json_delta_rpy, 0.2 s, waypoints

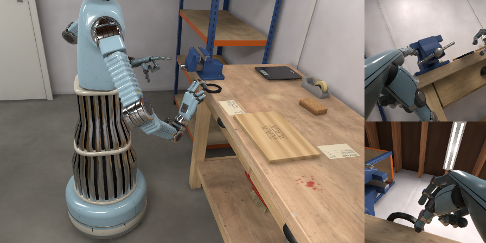R 473 -153 890, 85 53 -7, 5 5 100, 39, tips 16 61 127, 26 116 127, 7 116 127, -9 63 71, -20 60 63. L 316 178 842, 48 -48 -74, -74 24 -63, 92, tips 16 -23 126, 29 -200 92, 6 -63 69, -9 -58 62, -21 -57 57. Camera 57 -1356 1507, 23 82 -53, 97 -22 7

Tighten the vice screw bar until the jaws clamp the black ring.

{"right": {"position": {"x": -0.7, "y": 1.4, "z": -3.9}, "rotation": {"roll": 2.9, "pitch": -2.6, "yaw": -2.1}, "thumb": {"thumb_x": 0.2, "thumb_y": 0.6, "thumb_z": -0.2}, "index": {"index_x": -0.1, "index_y": -0.2, "index_z": 0.1}, "middle": {"middle_x": 0.0, "middle_y": 0.1, "middle_z": 0.1}, "ring": {"ring_x": -0.1, "ring_y": -0.2, "ring_z": 0.2}, "little": {"little_x": 0.7, "little_y": 0.1, "little_z": -0.6}}, "left": {"position": {"x": 0.0, "y": -0.1, "z": -0.1}, "rotation": {"roll": -0.1, "pitch": -0.1, "yaw": 0.0}, "grip": 0.86, "index": {"index_x": 0.5, "index_y": -0.8, "index_z": -0.3}, "ring": {"ring_x": -0.4, "ring_y": 1.0, "ring_z": 1.4}, "little": {"little_x": 1.4, "little_y": -1.0, "little_z": -0.4}}}
